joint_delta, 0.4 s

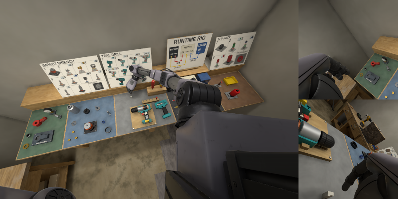R joints 8 48 57 96 -74 -113, 399 -554 909, 26 2 -97, 32 94 10, 11, tips 15 28 125, 22 65 125, 5 44 74, -11 40 66, -27 38 60. L joints 83 -23 67 162 115 -170, 621 -50 1498, 0 0 -100, -100 0 0, 96, tips 15 12 123, 26 -105 124, 5 -106 125, -16 -106 122, -40 -102 103. Torso joints 789. Base. Head -83 62. Camera 168 -64 1723, 6 -46 -89, -99 -12 0

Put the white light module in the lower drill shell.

R555439409444502446501t500500500i500500500m500500500l500500500 B500500500
